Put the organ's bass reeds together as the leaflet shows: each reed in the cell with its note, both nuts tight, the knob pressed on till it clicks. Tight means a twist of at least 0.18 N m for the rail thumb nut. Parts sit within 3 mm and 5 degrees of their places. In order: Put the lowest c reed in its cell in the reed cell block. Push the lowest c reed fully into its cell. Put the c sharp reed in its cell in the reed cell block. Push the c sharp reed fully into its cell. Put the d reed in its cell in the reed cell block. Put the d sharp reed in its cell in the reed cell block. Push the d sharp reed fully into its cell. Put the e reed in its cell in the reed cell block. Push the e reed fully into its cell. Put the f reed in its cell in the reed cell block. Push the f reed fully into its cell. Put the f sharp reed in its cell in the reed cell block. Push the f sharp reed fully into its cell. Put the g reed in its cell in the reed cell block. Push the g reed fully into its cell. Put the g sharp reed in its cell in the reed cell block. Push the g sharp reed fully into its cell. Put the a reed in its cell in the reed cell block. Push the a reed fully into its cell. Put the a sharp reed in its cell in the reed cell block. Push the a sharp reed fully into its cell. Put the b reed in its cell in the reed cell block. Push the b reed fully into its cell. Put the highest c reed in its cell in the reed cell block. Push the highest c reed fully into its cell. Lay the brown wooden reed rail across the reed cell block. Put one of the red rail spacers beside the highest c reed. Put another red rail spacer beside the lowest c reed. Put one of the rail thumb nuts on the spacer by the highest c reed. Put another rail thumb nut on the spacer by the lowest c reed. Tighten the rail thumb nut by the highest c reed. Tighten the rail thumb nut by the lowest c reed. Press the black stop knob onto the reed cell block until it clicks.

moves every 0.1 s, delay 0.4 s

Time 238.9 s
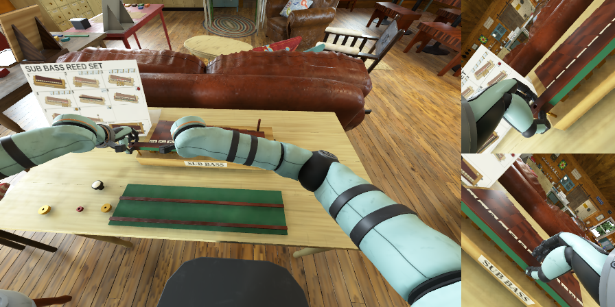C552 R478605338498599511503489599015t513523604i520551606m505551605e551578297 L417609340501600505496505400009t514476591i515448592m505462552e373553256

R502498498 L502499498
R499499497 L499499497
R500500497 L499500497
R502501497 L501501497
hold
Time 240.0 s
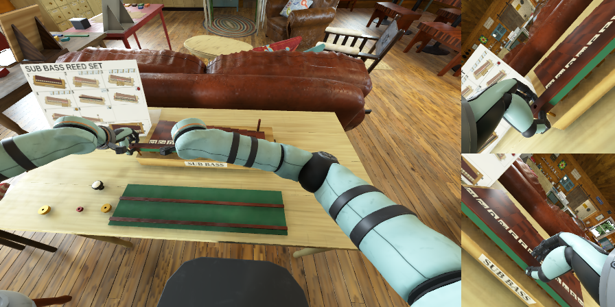C552 R478606337498599511503489599015t513523605i521551606m505551606e552579296 L418610340501600505496505400009t514476591i515448592m505462552e373553255

R502500497 L501502497
R503500495 L503501496
R501500498 L501501497
R499500500 L499501498
R500499498 L500500497
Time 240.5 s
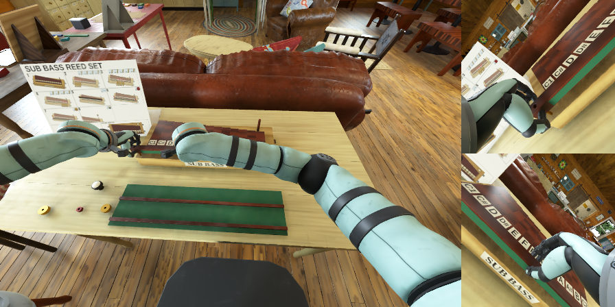C552 R478609337498599511503489599015t513524604i521552606m505552606e551580295 L417613340501600505496505400008t514476590i515447592m505462552e373555255

R502498496 L502500496
R503499498 L503501497
R503499500 L503501498
R501499498e500496501 L501500497
R499500496 L499501496
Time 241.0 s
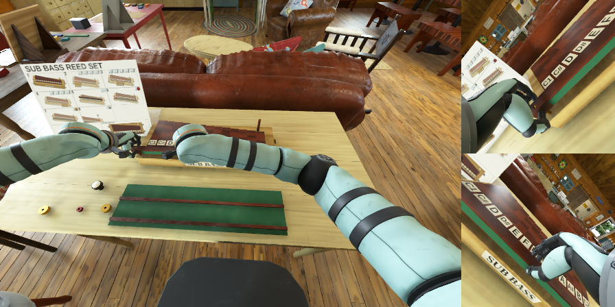C552 R478610337498599511503489599015t513524604i521553606m505553606e551581295 L417614340500600505496505400008t514475590i515447592m505462552e373555255

R500501497 L500502497
R501502498 L501503497t500497499
Rt500509497i498492497m500494497 L501503498
R501502499
hold
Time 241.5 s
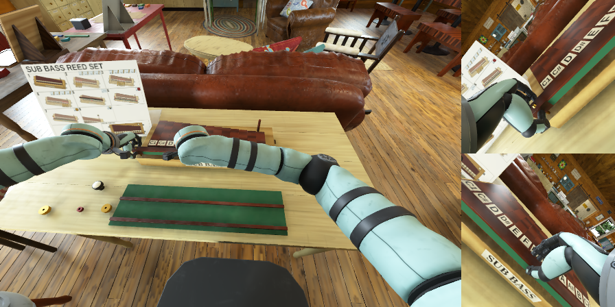C552 R478610337498599511503489599015t513524604i521552606m505552606e552580296 L418615340501600506496506400008t514475590i515447592m505462552e373556255

R501501498
hold
R501500498 L500500497
R501499498 L500499497
R500499499 L500499498
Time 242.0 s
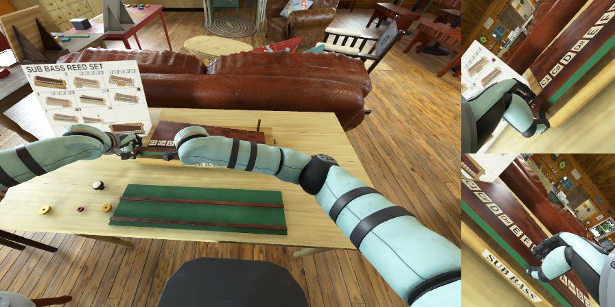C552 R478611337498599511503489599015t513525604i520552605m506552605e552581296 L418616340501600506496506400008t514475590i515447592m505462552e373557256

R500499500 L500499499
R500499499 L499499499
R499500498 L499499498
R501500497 L501499497
R503499496 L502499496
L502499496
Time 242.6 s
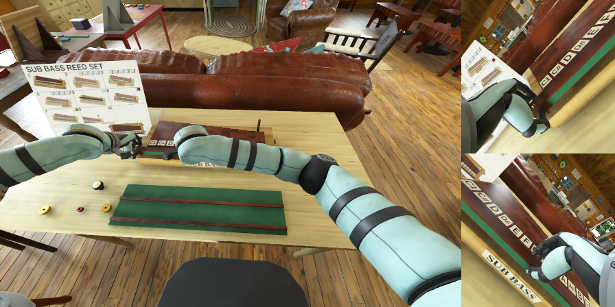C552 R478611338498599511503489599015t513524604i520552605m506552605e552580296 L417616340501600505496505400008t514475590i515447592m505462552e373557256

R502500496 L503499495
R501500496 L501499495
R500500496 L499500496i502509496
R501500498 L500500498
R502500500 L501500499
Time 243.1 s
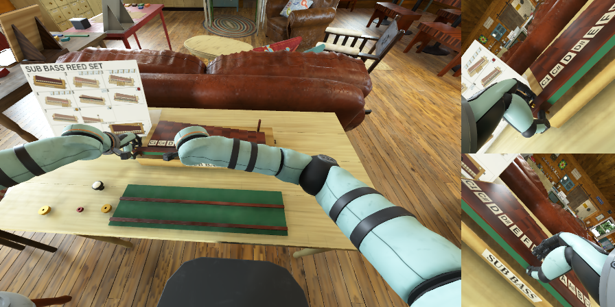C552 R479611337498599511503489599015t513524604i520552605m506552605e553581295 L418616339501600505496505400008t514475590i515447592m505462552e373556255

R501501500 L501501499
R501502498 L501502498i501509496
R501503498t501509498m499494498 L501503497
R501504498 L501504497
hold
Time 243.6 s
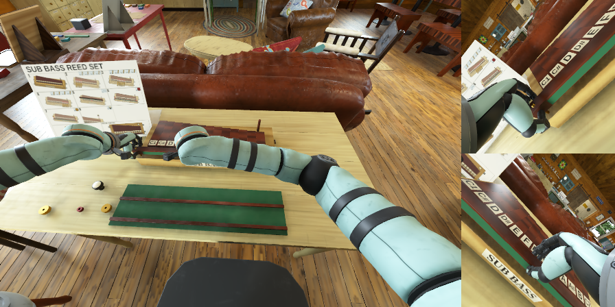C552 R478611337498599511503489599015t513524604i520552605m506552605e552581296 L418616340501600505496505400008t514475590i515447592m505462552e373557256

R500502498
hold
hold
R501500498 L501502497
L500499497
R500499497
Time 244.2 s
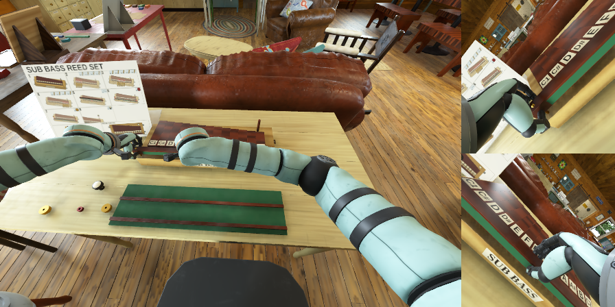C552 R478612338498599511503489599015t513525604i520553605m505553605e552581296 L418616340500600506496506400008t514475590i515447592m505462552e373557256

R500499496 L500499496
R499500496 L499499496
R499499497 L499499497
R501499498 L500499498t501497499
R502500499 L502499498
R503500500 L503499499
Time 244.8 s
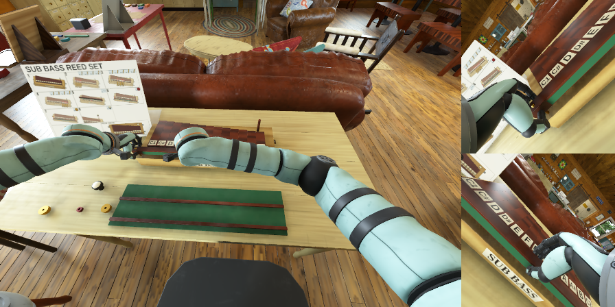C552 R478612337498599511503489599015t513525604i520552605m505552605e552581295 L418616339501600505496505400008t514475590i515447592m505462552e373556255

hold
R501500500 L501500499
R500500499 L500500498
R500500497 L500500497
R501501495 L501500495
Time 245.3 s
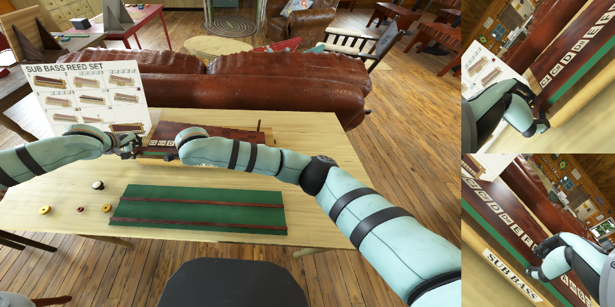C552 R479612337498599511503489599015t513524604i520552605m505552605e553581295 L418616340501600505496505400008t514475590i515447592m505462552e373557256

R501502496 L501501496
R501502498 L501502497
R501503498 L501503497
R501504498 L501504497
L501505497
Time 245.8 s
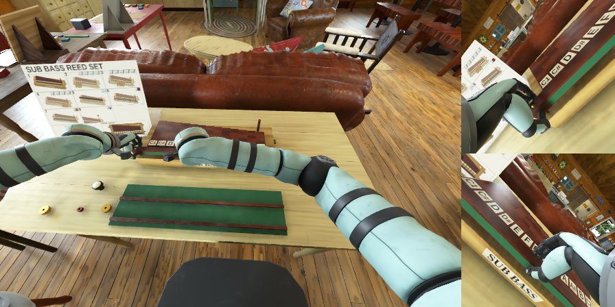C552 R478612337498599511503489599015t514524604i520552605m505552605e552581295 L418616340500600505496505400008t514475590i515447592m505462552e373557255

hold
R500502498 L501504497499500500500
hold
hold
R500500498 L501502497
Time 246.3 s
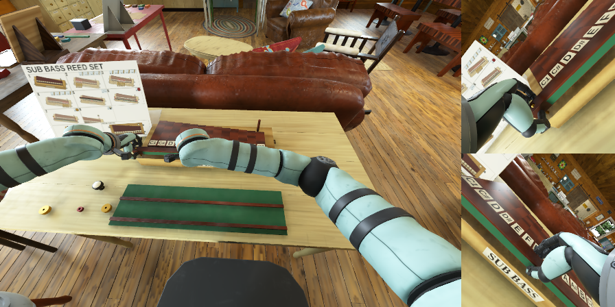C552 R478613338498599511503489599015t514524604i520552605m505552605e552582295 L417616340500600506496506400008t514475590i515447592m505462552e373557256

L501499497
R500499499 L500499498
R500499500 L500499499
R499500499 L499499498
R499500498
R501500497 L501499497
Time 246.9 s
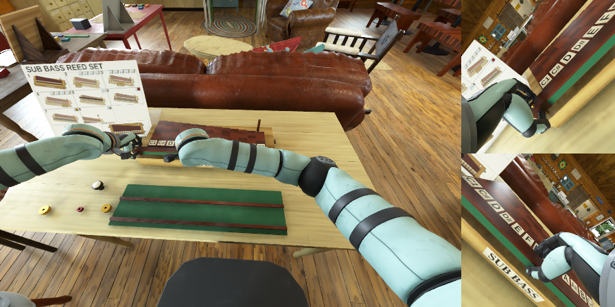C552 R478613337498599511503489599015t513524604i520552605m505552605e552582295 L418616340500600505496505400008t514476590i515447592m505462552e373557255

R502500496 L502499496
R503500495 L503499495
hold
R501500496 L501500496i502509495
R499500496 L500500496
